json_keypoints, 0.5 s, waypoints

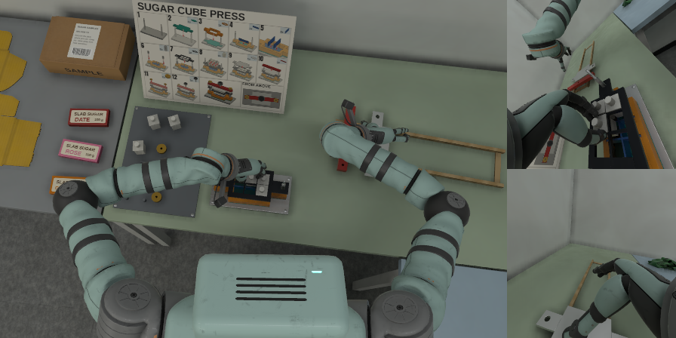R 556 -306 119, 56 -30 -77, -27 -95 17, 81, tips 12 -17 100, 17 93 103, 3 96 102. L 412 43 94, 2 -1 -100, -41 91 -2, 24, tips 13 -21 105, 20 -58 105, 6 -58 106. Base. Camera 83 21 1234, 29 1 -96, 4 -100 0
{"right": {"points": [487.7, -269.8, 211.5, 569.3, -257.9, 110.8, 541.7, -353.2, 127.4], "thumb": [12.2, -16.6, 100.0], "index": [17.3, 93.1, 102.5], "middle": [2.9, 95.5, 101.7]}, "left": {"points": [409.6, 45.1, 213.6, 402.9, 63.6, 93.2, 420.9, 23.1, 94.1], "thumb": [13.1, -20.7, 104.7], "index": [19.5, -57.6, 104.9], "middle": [5.7, -57.5, 105.5]}, "base": [0.0, 0.0, 0.000]}

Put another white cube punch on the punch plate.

{"right": {"points": [487.8, -270.4, 211.3, 569.4, -258.5, 110.6, 541.8, -353.8, 127.2], "thumb": [12.3, -16.6, 100.0], "index": [17.4, 96.3, 100.8], "middle": [3.0, 95.6, 101.7]}, "left": {"points": [423.7, 70.1, 238.8, 416.5, 89.7, 118.5, 435.1, 48.8, 119.1], "thumb": [13.3, -21.3, 104.7], "index": [19.7, -58.8, 105.3], "middle": [5.6, -57.3, 105.5]}, "base": [0.2, -0.2, 0.000]}
